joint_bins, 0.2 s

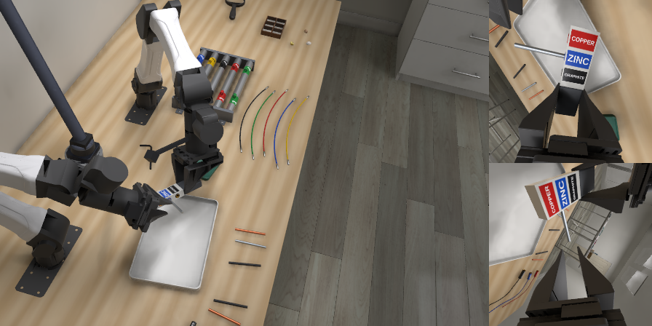R joints 13 -51 150 20 82 54, 302 -182 957, 82 34 -47, 17 64 75, 24. L joints 50 20 87 53 86 99, 309 -77 915, 17 -30 -94, -73 61 -32, 36. Camera 548 -837 1864, -9 68 -73, 96 25 11

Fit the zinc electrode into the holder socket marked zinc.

79 135 124 120 79 107 80 128 153 109 143 127 143 87
